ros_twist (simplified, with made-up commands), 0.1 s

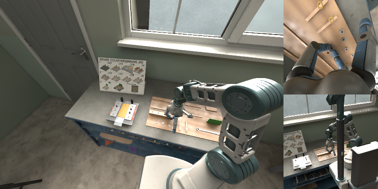R 445 60 57, 0 0 -100, -15 99 0, 8, tips 0 -13 157, 108 0 150, 0 14 157, -108 0 151. Base. Camera 17 182 728, 65 16 -74, 24 -97 0

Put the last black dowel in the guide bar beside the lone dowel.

twist: {linear: {x: 0.000, y: 0.001, z: 0.095}, angular: {x: 0.00, y: 0.00, z: 0.00}}
gripper: {position: 0.000}
thumb: {thumb_x: 0.000, thumb_y: 0.000, thumb_z: 0.000}
index: {index_x: 0.000, index_y: 0.000, index_z: 0.000}
middle: {middle_x: 0.000, middle_y: 0.000, middle_z: 0.000}
ring: {ring_x: 0.000, ring_y: 0.000, ring_z: 0.000}
cmd_vel: {linear: {x: 0.000, y: 0.000}, angular: {z: 0.00}}
